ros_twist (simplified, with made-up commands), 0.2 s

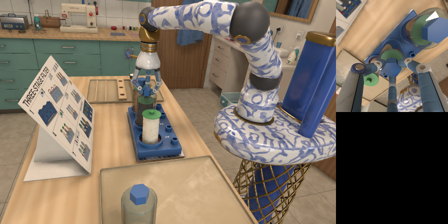R 480 -113 200, 0 0 -100, -97 -25 0, 30, tips 0 -23 146, 20 11 146, -18 12 146. Base. Camera 648 661 552, -28 -83 -49, -96 27 9

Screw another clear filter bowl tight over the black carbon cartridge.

twist: {linear: {x: 0.002, y: -0.003, z: -0.002}, angular: {x: 0.00, y: 0.00, z: -1.47}}
gripper: {position: 0.015}
thumb: {thumb_x: 0.000, thumb_y: 0.000, thumb_z: 0.000}
index: {index_x: 0.000, index_y: 0.000, index_z: 0.000}
middle: {middle_x: -0.002, middle_y: -0.005, middle_z: 0.002}
cmd_vel: {linear: {x: 0.000, y: 0.000}, angular: {z: 0.00}}
